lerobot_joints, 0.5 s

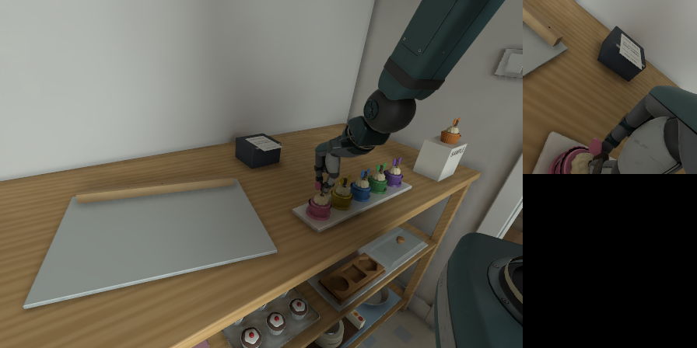R joints 47 15 143 -15 0, 350 -284 915, 0 0 -100, 69 -72 0, 2, tips 15 34 124, 16 56 125, 6 45 63. Torso joints 636. Base. Camera 268 265 1213, 36 -81 -47, -90 -44 7
{"j1.pos": 46.6, "j2.pos": 15.1, "j3.pos": 142.9, "j4.pos": -15.2, "j5.pos": -0.2, "grip.pos": 2, "thumb_x.pos": 15.3, "thumb_y.pos": 33.6, "thumb_z.pos": 123.9, "index_x.pos": 16.1, "index_y.pos": 55.7, "index_z.pos": 125.0, "middle_x.pos": 6.4, "middle_y.pos": 44.9, "middle_z.pos": 62.9, "t1.pos": 636.3, "forward.pos": 0.0, "left.pos": 0.0, "turn_left.pos": 0.0}

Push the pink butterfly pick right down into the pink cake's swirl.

{"j1.pos": 46.6, "j2.pos": 17.4, "j3.pos": 142.9, "j4.pos": -17.5, "j5.pos": -0.3, "grip.pos": 0, "thumb_x.pos": 16.3, "thumb_y.pos": 42.2, "thumb_z.pos": 121.3, "index_x.pos": 17.3, "index_y.pos": 46.7, "index_z.pos": 121.9, "middle_x.pos": 6.4, "middle_y.pos": 44.9, "middle_z.pos": 62.8, "t1.pos": 636.3, "forward.pos": 0.1, "left.pos": -0.1, "turn_left.pos": 0.0}
